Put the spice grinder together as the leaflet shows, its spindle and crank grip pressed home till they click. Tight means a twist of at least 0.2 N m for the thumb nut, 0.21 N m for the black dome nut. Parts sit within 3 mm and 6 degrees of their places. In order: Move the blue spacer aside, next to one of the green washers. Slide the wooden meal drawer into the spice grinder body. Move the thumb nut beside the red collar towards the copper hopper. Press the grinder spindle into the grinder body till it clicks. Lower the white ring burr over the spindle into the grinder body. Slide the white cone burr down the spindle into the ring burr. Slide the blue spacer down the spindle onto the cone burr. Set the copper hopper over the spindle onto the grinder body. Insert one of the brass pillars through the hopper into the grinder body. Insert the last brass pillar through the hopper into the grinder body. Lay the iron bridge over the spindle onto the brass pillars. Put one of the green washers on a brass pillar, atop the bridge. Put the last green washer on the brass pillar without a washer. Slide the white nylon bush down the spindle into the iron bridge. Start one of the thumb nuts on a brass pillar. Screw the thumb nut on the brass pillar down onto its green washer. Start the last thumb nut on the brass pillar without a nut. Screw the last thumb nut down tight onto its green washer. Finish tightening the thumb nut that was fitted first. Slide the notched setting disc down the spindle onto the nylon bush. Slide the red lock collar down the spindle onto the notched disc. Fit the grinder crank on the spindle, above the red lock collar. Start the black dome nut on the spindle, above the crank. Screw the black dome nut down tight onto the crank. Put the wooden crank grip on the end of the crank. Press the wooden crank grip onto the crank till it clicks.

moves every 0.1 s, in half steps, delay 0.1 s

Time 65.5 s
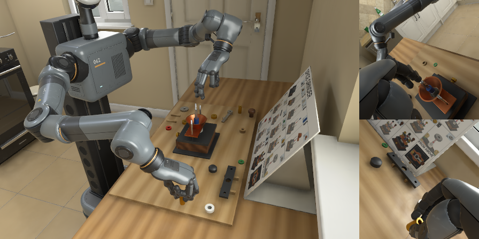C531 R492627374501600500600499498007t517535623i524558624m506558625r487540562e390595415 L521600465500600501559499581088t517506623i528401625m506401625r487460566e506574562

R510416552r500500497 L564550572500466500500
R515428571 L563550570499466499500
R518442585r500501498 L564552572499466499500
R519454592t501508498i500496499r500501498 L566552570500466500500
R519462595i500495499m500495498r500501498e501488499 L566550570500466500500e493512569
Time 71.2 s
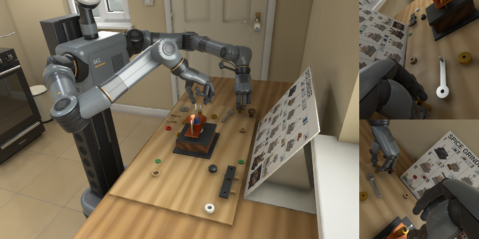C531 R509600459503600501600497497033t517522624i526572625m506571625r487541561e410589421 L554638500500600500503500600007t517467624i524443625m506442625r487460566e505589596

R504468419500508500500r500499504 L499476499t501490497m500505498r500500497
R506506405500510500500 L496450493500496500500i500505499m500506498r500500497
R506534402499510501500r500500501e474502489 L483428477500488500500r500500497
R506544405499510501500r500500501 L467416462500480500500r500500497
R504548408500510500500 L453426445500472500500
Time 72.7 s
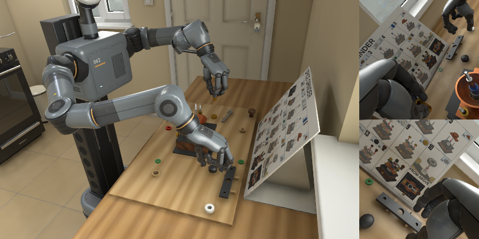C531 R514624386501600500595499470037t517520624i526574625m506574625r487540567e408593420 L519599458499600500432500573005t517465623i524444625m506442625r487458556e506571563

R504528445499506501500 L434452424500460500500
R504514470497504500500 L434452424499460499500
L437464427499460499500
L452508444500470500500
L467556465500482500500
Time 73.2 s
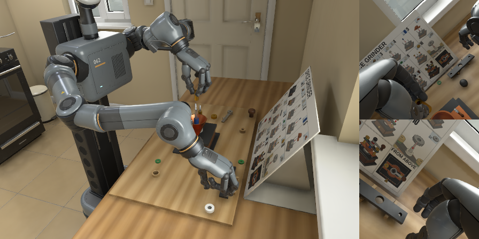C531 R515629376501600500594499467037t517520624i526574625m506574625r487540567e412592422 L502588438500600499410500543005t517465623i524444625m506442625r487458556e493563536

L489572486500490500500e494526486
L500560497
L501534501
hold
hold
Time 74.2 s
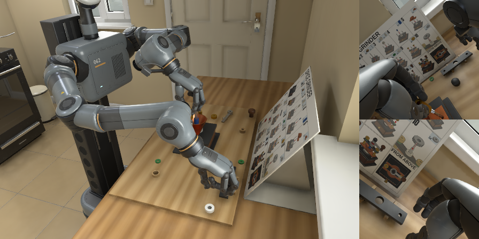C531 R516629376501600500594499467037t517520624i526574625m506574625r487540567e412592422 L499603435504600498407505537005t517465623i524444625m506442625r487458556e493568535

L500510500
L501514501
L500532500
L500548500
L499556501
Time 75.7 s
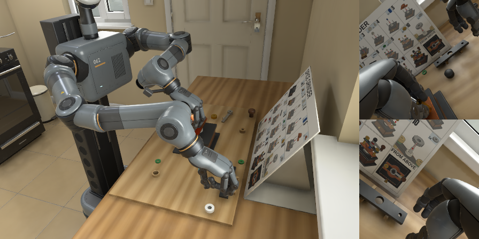C531 R515629376501600500594499467037t517520624i526574625m506574625r487540567e412592422 L499618435505600498407505537006t517466623i524444625m506442625r486457556e494575535

R500500503 L500492500i500498500m500498500r500501500
R510504518 L499476501t500501500i500498500m500498500
R521510535 L500452503t500502500i500497500m500498500
R534516556 L499424504500502500500t500506500i501493500m500494500r500500502
R540518568 L493408513501506501500t500510500i501488500m500490500r500501505
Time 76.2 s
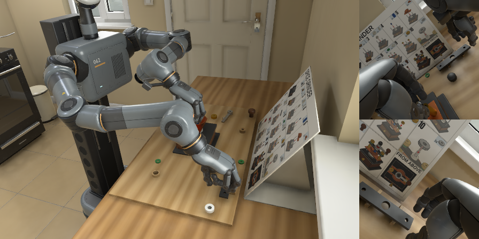C531 R520631383501600500594499466037t517520624i526574625m506574625r487540567e413594424 L499609435505600498408505538014t517470623i525440625m506438625r487458557e494571535

R537516562 L479416536501516501500t500507500r500502506e516458532
R529512548e510504510 L468440561501526501500r500501506
R516506527 L460484578501532501500r500500505
L455526585503536503500
L454552584504538501500r500500502
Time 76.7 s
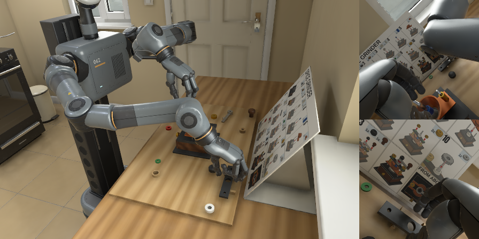C531 R526633393501600499594499466037t517520624i526574625m506574625r487540567e416596426 L491598451503600497419504558030t516477623i526430625m506430625r487459565e502568551

L455560582504538501500
L455562582504536504500
L455562582504536504500
L455564580503534503500e512530585
L459570572503532503500e505528578
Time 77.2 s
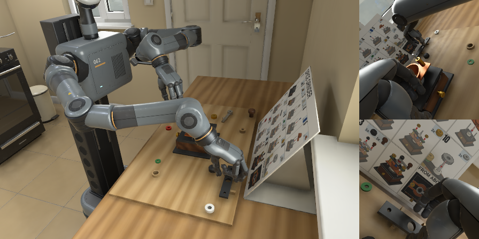C531 R526634393501600500594499467037t517520624i526574625m506574625r487540567e416596426 L480612470502600499440502580030t516477623i526430625m506430625r487460566e507576569

L472584551503522503500e499540555
L485596527503512503500e497546531
L494588511501506501500
L497566503
L500534500
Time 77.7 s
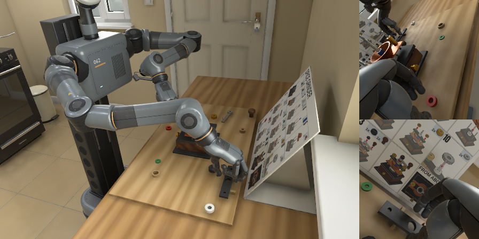C531 R526634393501600500594499467037t517520624i526574625m506574625r487540567e416596426 L475634480500600500453500588030t516477623i526430625m506430625r487460566e508586583

hold
hold
L500500500
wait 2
Lt500501501i500498501m500501499
Lt500508502i501490502m500509495
Lt500521502i502478502m500522478
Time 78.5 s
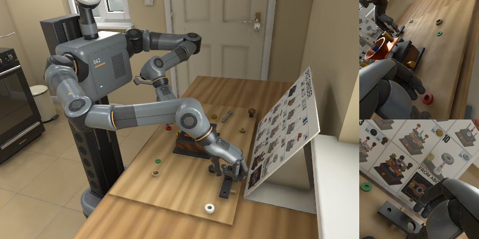C531 R526634393501600500594499467037t517520624i526574625m506574625r487540567e416596426 L475637480500600500453500588031t516478624i526428625m506431624r487460566e507589583

Lt501529499i503474500m500522464
Lt501527496i503476497m500515460
Lm500504474
hold
Lm500500496
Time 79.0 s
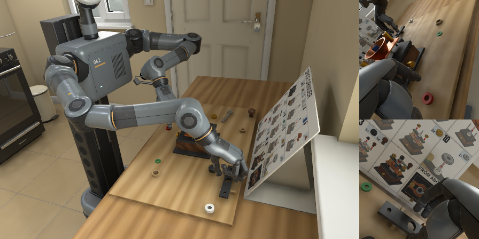C531 R526634393501600500594499467037t517520624i526574625m506574625r487540567e416596426 L475637480500600500453500588068t517511622i529396624m506456578r487460566e507589583

Lm500501498
hold
R500502500 Lt500490502i500504501
R501514501 Lt500484502i499509501
R500524503 Lt500483496i499511500
R500526503 Lt500487492i499507499
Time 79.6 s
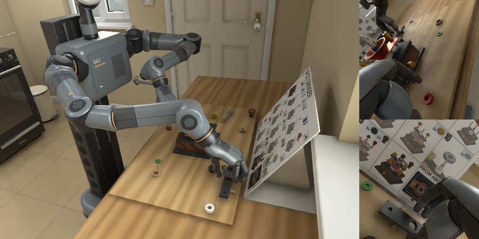C531 R526636393501600500594499467037t517520624i526574625m506574625r487540567e417596426 L475637480500600500453500588054t517501623i528405627m506456575r487460566e507589583

R500520500 Lt500488486
Lt500489488i500506492
R500502500 Lt500489492i500510486
Lt500491497i500511485
Li499510491
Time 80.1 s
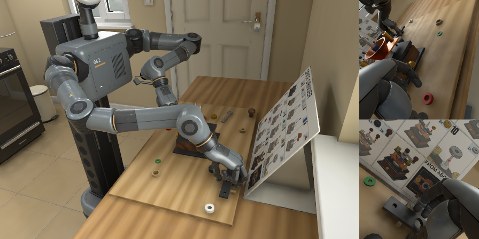C531 R526639393501600500594499467037t517520624i526574625m506574625r487540567e416598426 L475637480500600500453500588024t517480608i527421612m506456575r487460566e507589583

Li499510497
Lt500497499i500502499m500500499
Lt501490497i500506497m500500497r500500498
Lt500502500i500502500m500500501r500500501
Lt500503501i500503500m500500501r500500501
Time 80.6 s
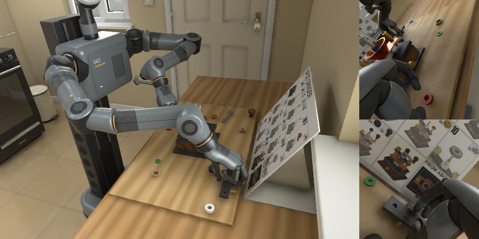C531 R526639393501600500594499467037t517520624i526574625m506574625r487540567e416598427 L475637480500600500453500588012t518472606i526431608m506456573r487460565e507589583

Rt500501500i500499500m500499500 Lt500497500i499508498m500500499r500500499
Rt500506500i499494500m500494500 Lt500501500i500502500m500499500r500500501
Li500498501m500500501r500500501
Rt500505500i499494500m500494500 Lr500500501
Rt500505500i499494500m500494500
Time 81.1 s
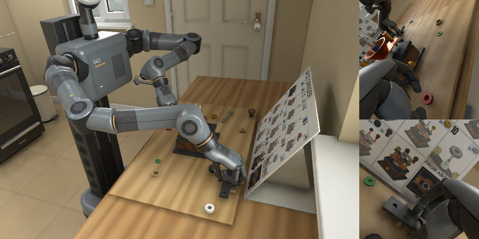C531 R526639393501600500594499467026t517525624i525568625m506568625r487540567e416598427 L475637480500600500453500588015t518476607i526432609m506456575r487460567e507589583

Rt500504500i499494500m500494500
Rt500501499i500498499m500498499
Rt501509497i500496498m500496497r500500499
Rt502517495i499493497m500493496r500500497
Rt502520494i499491497m500491496
Rm500492497r500500497
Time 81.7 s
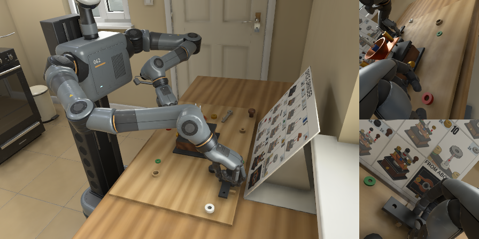C531 R526639393501600500594499467021t517527623i525565624m506565624r487540565e416598427 L475637480500600500453500588016t518476607i526431609m506456575r487460567e507589583

R499482501i499491498r500500497
R499460501r500500497
R496430510i499490497m500491497r500500497
R492410526
R483406545t502518495r500501497
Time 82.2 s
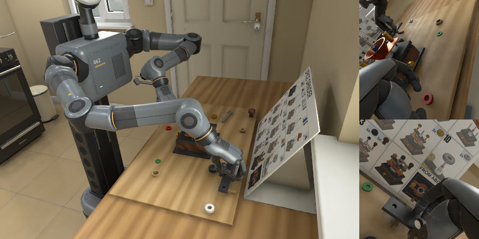C531 R525629395501600500594499467020t516528623i525565625m506565624r487540560e415594425 L475637480500600500453500588016t518476607i526431609m506456575r487460567e507589583

R475414562
R469428577e472482480
R468440586r500501499e472484483
R467448591
R467450594 L499500501
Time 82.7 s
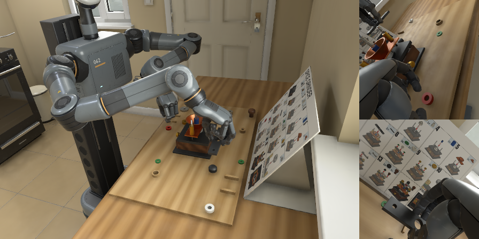C531 R518609414502600499594498466020t516527623i525564624m506565624r487542558e408590420 L475637480500600500453500588016t518476607i526431609m506456575r487460567e507589583

R467450594r500501499
R465450592
R465450592
R465448592
R472474579
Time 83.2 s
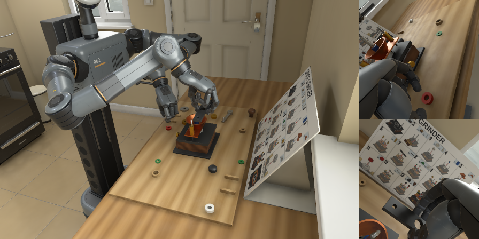C531 R509596438502600499594498466020t516527623i525564624m506565624r486543557e407587419 L475637480500600500453500588016t518476607i526431609m506456575r487460567e507589583

R481518554
R489548528e489518497
R496556510
R499540501
hold
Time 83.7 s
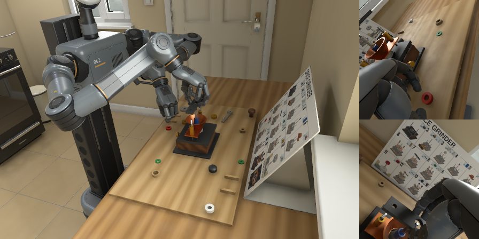C531 R505604448501600499594499466020t516527623i525564624m506565624r486543557e406591419 L475637480500600500453500588016t518476607i526431609m506456575r487460567e507589583

hold
R500498500
hold
R500502500
R501504501
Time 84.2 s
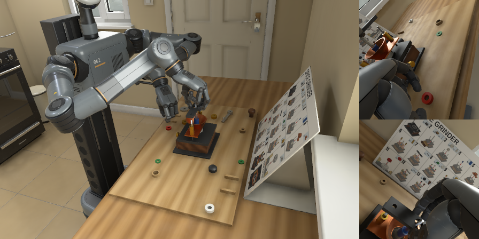C531 R505604448501600500594499467020t516527623i525564624m506565624r486543557e406592419 L475637480500600500453500588016t518476607i526431609m506456575r487460567e507589583

R501510501499500499500
R500516500
R500518500
R500514500
R499518501
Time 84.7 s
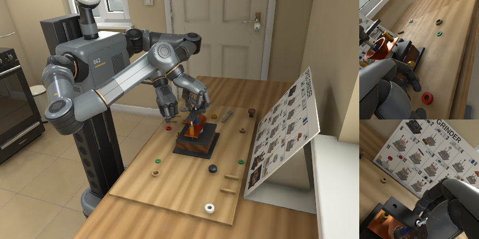C531 R506608448502600499594498467020t516527623i525564624m506565624r486543557e405593419 L475637480500600500453500588016t518476607i526431609m506456575r487460567e507589583

R499526501
R499526501
R500518500
R500508500
hold
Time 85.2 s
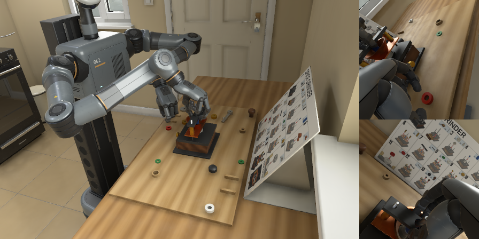C531 R506614448502600499594498467020t516527623i525564624m506565624r486543557e404596419 L475637480500600500453500588016t518476607i526431609m506456575r487460567e507589583

R499500501
hold
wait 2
Rt502513497i500494499m500494498
R500496500t500504499i500498499m500498499
Rt500499500i500501500m500501500
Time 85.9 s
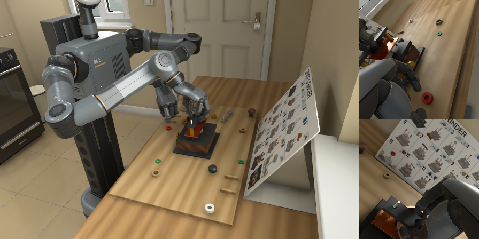C531 R506614448502600499594498467021t516527623i525565625m506565625r486543557e404596419 L475637480500600500453500588016t518476607i526431609m506456575r487460567e507589583

R500492500t500499500i500501500m500501500
R500474500t500499500i500502500m500502500
R500448500t500498500i500502500m500502500
R501422499t500494500i501507500m500507500r500499502
R503410497499498501500t500489500i501512500m500512500r500499505
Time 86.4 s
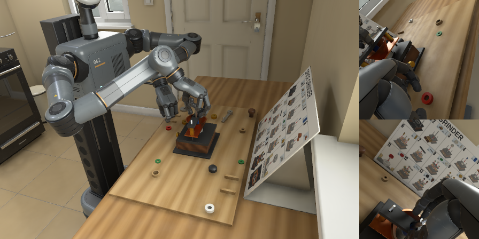C531 R506606448502600499594498466027t516524623i525568625m506568625r486543557e406592419 L475637480500600500453500588016t518476607i526431609m506456575r487460567e507589583

R503438500t500485500i501516500m500516500r500499505
R501476501t500482500i502517500m500517500r500499506
R500498500t501482500i502517500m500517500r500499505
Rt501484500i502516500m500518500r500499504
Rt501484498i501513499m500517499
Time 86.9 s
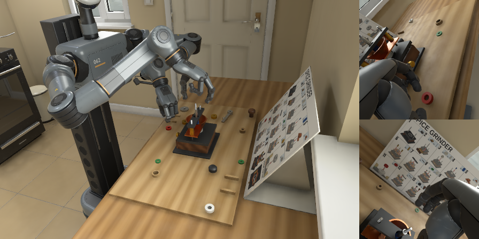C531 R506596448501600498595498467075t517501624i528593625m506592625r487541565e408588420 L475637480500600500453500588016t518476607i526431609m506456575r487460567e507589583

Rt500489498r500500501
Ri501506499m500506500
hold
R499500501
hold
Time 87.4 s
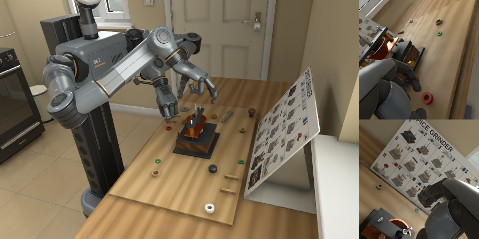C531 R506596448501600498595498467096t517487622i529606623m506607625r487540566e408588420 L475637480500600500453500588016t518476607i526431609m506456575r487460567e507589583

hold
R500500500
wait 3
Rm500499500
Rm500483499
Rm500456487
Rm500443464
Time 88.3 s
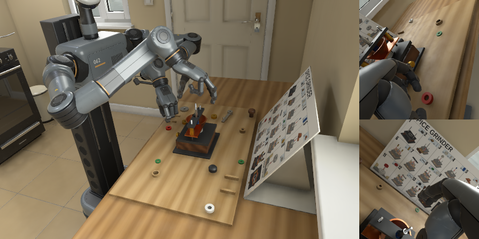C531 R506596448501600498595498467096t517487622i529606623m506602625r487540566e408588420 L475637480500600500453500588016t518476607i526431609m506456575r487460567e507589583

Ri500499500m500460456
Rm500482469
hold
Rm500498493
hold
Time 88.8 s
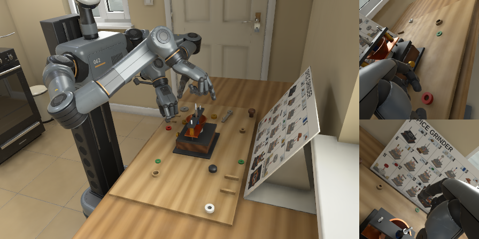C531 R506596448501600498595498467071t517487622i529605624m506544579r487540566e408588420 L475637480500600500453500588016t518476607i526431609m506456575r487460567e507589583

hold
hold
hold
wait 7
R508488494500498500500t500512502i499490502
R518482484500494500500t500517500i498484500
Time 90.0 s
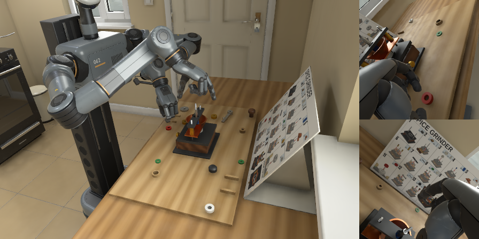C531 R506596448501600498595498468070t517487622i529605624m506544575r487540566e408588420 L475637480500600500453500588016t518476607i526431609m506456575r487460567e507589583

R537504469501486499500t500517496i499485497
R551536454501478499500t500513490i499489492e507508504
R559556446500476500500t500513486i499489486e510512507
R562558443500476500500t500511489i499489488e518514513
R562558443500476500500t500510494i499490493e527514518
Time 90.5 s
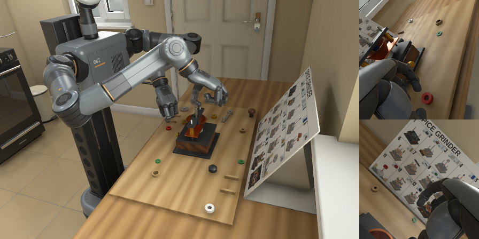C531 R520604436501600499599499486029t517515610i527578611m506544575r487540566e413589422 L475637480500600500453500588016t518476607i526431609m506456575r487460567e507589583

R562556446500476497500t500504500i500500499e533510521
R562558446500474497500t501509498i500491497m500500498r500500499e541504527
R560560444499474499500t500503499i499495499m500500501r500500501
R558562447499478499500m500500501r500500501
R552568453499480499500t500497500m500500501
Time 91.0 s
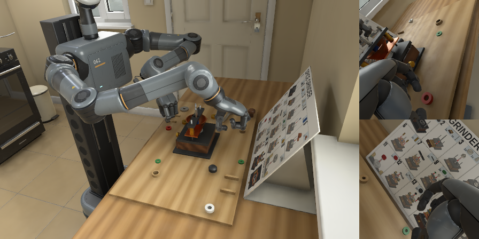C531 R536619421500600500600500509016t517523607i526569608m506544575r487540567e425589431 L475637480500600500453500588016t518476607i526431609m506456575r487460567e507589583

R535580470499486499500t500506498i499492497m500500497r500500498
R515588487t500499500i500500501m500500499r500500499
R503578494t500501500i500499500
R500558497499500499500t500498501i500504502m500500502r500500501
R500532500m500500501
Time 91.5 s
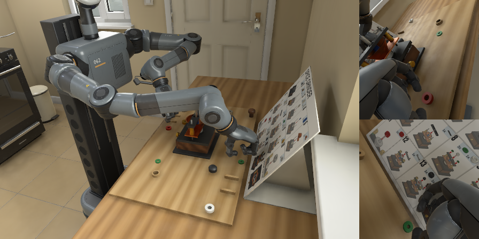C531 R541638417501600500599499515015t517524607i526567608m506544574r487540566e432592439 L475637480500600500453500588016t518476607i526431609m506456575r487460567e507589583

hold
hold
hold
R500512497
R500526497
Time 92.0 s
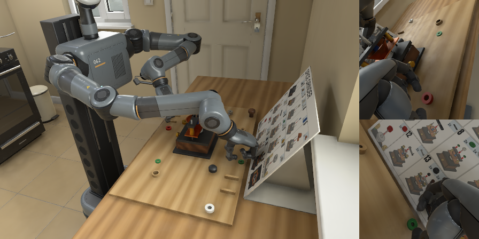C531 R541641417501600499599499515016t517524607i526569609m506544575r487540567e433594440 L475637480500600500453500588016t518476607i526431609m506456575r487460567e507589583

R500528500
R501522501
hold
R499504501
hold
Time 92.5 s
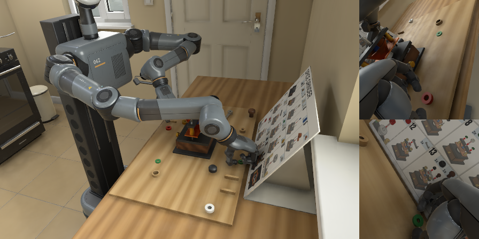C531 R541645417501600499599499515016t517524607i526568609m506544575r487540567e433596441 L475637480500600500453500588016t518476607i526431609m506456575r487460567e507589583

hold
Rt500502500i500498500
Rt500505500i500496500
Ri500495500
Ri500496500
Ri500496501
Rt500502501i500496501
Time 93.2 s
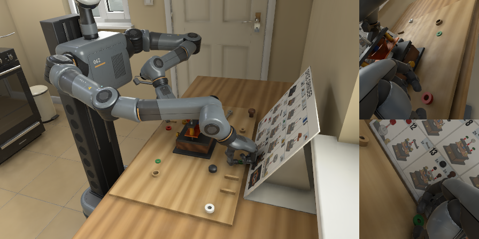C531 R541646417501600499599499515009t517528607i525563608m506544575r487540567e433596441 L475637480500600500453500588016t518476607i526431609m506456575r487460567e507589583

Ri500496501
Rt500503500i500495500
Rt500499499i500499499
Rt501502499i500498498m500500498r500500498
Ri500497498m500500497r500500497
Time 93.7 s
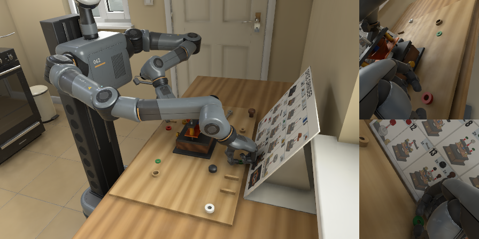C531 R541646417501600499599499515006t517529607i525560608m506544574r487540566e433596441 L475637480500600500453500588016t518476607i526431609m506456575r487460567e507589583

Rt501503499m500500497
R499502499m500500497r500500497
Rt500503499m500500497r500500497
R500500497i500496499m500500497r500500497
R500496497
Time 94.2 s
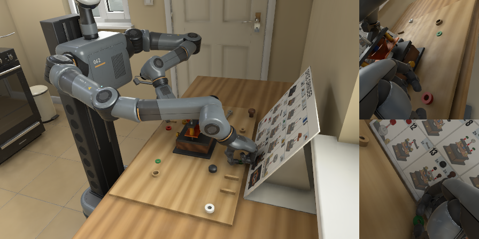C531 R541645417501600499599499515005t517530607i525560608m506544570r487541562e433596441 L475637480500600500453500588016t518476607i526431609m506456575r487460567e507589583

R500488500m500500497r500501497
R500468500
R496446501t501504499i500496498m500500497
R489422506500504500500e474476466
R476406510500508500500e461478454
